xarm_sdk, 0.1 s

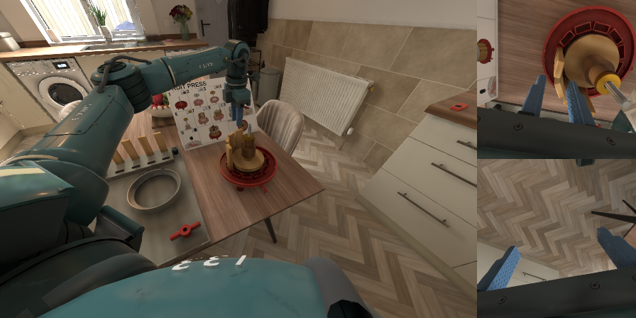R 327 -353 342, 0 0 -100, 0 100 0, 110. L 581 272 209, 0 0 -100, -62 -78 0, 30. Base. Head 26 43. Camera 104 36 506, 66 32 -68, 43 -90 0
right.set_servo_cartesian([327.2, -352.7, 342.0, 180.0, 0.0, 180.0])
right.set_gripper_position(850)
left.set_servo_cartesian([580.9, 272.1, 208.6, -179.8, 0.0, -38.4])
left.set_gripper_position(232)
base.move(0.0, 0.0, 0.0)
head.move(25.7, 43.0)

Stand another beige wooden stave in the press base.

right.set_servo_cartesian([327.1, -352.4, 342.3, 180.0, 0.0, 180.0])
left.set_servo_cartesian([558.6, 300.1, 239.6, -179.8, 0.1, -38.4])
left.set_gripper_position(256)
base.move(0.1, 0.1, 0.0)
head.move(25.6, 43.0)
